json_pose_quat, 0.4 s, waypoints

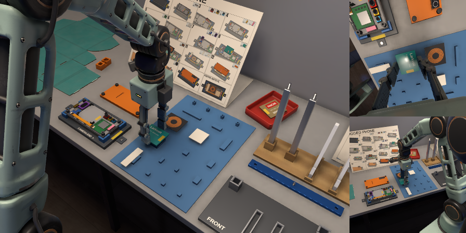R 471 -25 43, 0 0 -100, 96 -29 0, 55. Base. Camera -87 -291 671, 68 25 -68, 36 -93 1
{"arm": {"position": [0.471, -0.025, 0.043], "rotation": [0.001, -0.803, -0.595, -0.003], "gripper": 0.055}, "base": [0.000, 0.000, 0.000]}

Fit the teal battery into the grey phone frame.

{"arm": {"position": [0.472, 0.034, 0.080], "rotation": [0.005, -0.803, -0.596, -0.003], "gripper": 0.049}}
